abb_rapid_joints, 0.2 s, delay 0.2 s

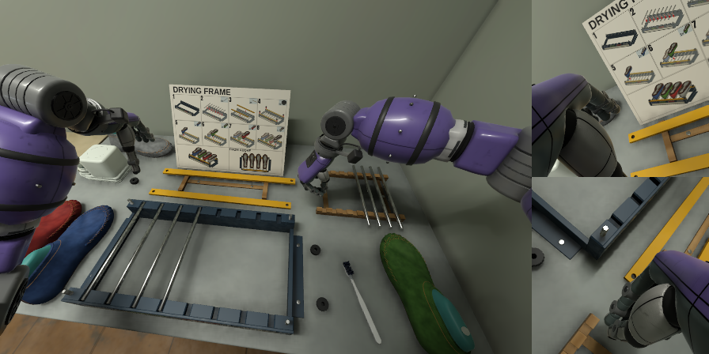R joints 96 48 -87 95 85 -76 -37, 467 -215 104, -8 -47 -88, 9 87 -48, 0, tips 15 42 125, 24 51 125, 7 51 125, -10 41 62. L joints 61 37 -18 108 36 -96 25, 552 250 229, 0 0 -100, -100 0 0, 96, tips 15 12 123, 21 -106 124, 4 -106 125, -12 -107 122. Torso joints 467. Base. Head -7 49. Camera 147 -10 552, 66 -9 -75, -13 -99 0
T_ROB_R: MoveAbsJ [95.6,48.4,-87.3,95.2,84.6,-75.5,-36.8], vmax, fine, tool0;
T_ROB_R: g_MoveTo 0.0;
T_ROB_R: Set_thumb [15.2,42.1,124.6];
T_ROB_R: Set_index [23.9,50.8,125.4];
T_ROB_R: Set_middle [6.7,50.7,125.4];
T_ROB_R: Set_ring [-9.9,41.3,61.8];
T_ROB_L: MoveAbsJ [61.5,36.9,-18.3,107.8,36.0,-96.2,25.2], vmax, fine, tool0;
T_ROB_L: g_MoveTo 96.0;
T_ROB_L: Set_thumb [15.1,12.0,123.1];
T_ROB_L: Set_index [21.1,-105.7,124.2];
T_ROB_L: Set_middle [4.0,-106.2,125.3];
T_ROB_L: Set_ring [-12.5,-106.9,121.5];
Set_torso [466.7];
Set_base [0.0,0.0,0.0];
Set_head [-7.4,48.6];

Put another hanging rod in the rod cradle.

T_ROB_R: MoveAbsJ [91.2,53.5,-83.2,88.6,94.1,-71.3,-53.6], vmax, fine, tool0;
T_ROB_R: g_MoveTo 4.8;
T_ROB_R: Set_thumb [15.2,34.1,124.5];
T_ROB_R: Set_index [25.9,61.8,126.4];
T_ROB_R: Set_middle [6.7,59.7,125.4];
T_ROB_R: Set_ring [-9.9,40.3,64.8];
Set_base [-0.1,0.2,0.0];
